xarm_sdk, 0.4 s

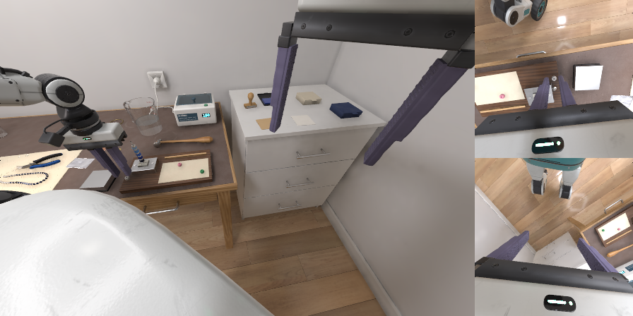R 369 51 309, 0 0 -100, 0 100 0, 128. L 213 546 63, 0 0 -100, -68 73 0, 24. Camera 138 46 451, 60 40 -69, 55 -83 0
right.set_servo_cartesian([368.7, 50.9, 308.8, 179.9, 0.0, 179.9])
right.set_gripper_position(850)
left.set_servo_cartesian([213.3, 546.2, 62.8, 180.0, 0.0, -137.2])
left.set_gripper_position(160)

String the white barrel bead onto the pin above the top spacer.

right.set_servo_cartesian([368.8, 50.8, 308.8, 179.9, 0.0, 180.0])
left.set_servo_cartesian([214.0, 546.7, 45.8, 180.0, 0.0, -137.1])
